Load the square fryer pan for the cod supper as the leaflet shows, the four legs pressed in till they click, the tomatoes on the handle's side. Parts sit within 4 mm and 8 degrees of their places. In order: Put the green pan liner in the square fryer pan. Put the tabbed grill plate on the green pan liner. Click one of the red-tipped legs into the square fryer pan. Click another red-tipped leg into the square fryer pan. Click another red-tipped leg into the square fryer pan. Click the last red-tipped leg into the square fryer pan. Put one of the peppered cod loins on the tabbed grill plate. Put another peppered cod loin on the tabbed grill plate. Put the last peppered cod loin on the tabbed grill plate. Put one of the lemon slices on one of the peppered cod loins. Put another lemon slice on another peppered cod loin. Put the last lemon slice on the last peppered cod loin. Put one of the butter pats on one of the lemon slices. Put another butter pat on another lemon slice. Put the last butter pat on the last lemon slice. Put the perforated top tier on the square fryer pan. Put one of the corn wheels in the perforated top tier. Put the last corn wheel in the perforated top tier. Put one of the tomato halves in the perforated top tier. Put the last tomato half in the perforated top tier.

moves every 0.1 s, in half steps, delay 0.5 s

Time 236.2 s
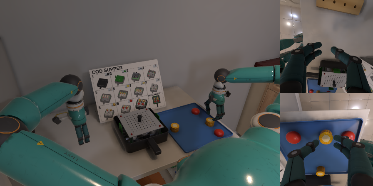C532 R597663459499600500542500409038t500472645i512527647m488527646e658586420 L443638391500600501451500587024t500520645i512480647m488480646e434570316

R496522501i500507500
R496530501t500496500
R498532502
R500528500
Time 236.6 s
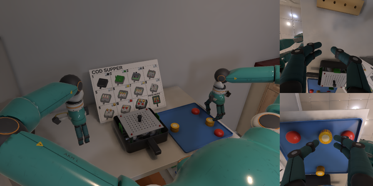C532 R597662458499600500542501409038t500472645i512527647m488527646e658586420 L443638390500600501451499587024t500520645i512480647m488480646e434570316

R500522498
R500514500
hold
hold
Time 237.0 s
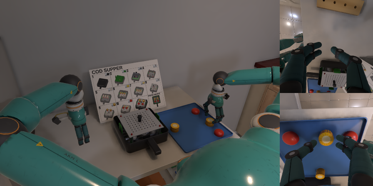C532 R596667459499600500542500409051t500465645i512534647m488533646e657587421 L443638390500600501451499587024t500520645i512480647m488480646e434570316

hold
Rt500505500i500495500m500495500
hold
Rt500505500i500495500m500495500
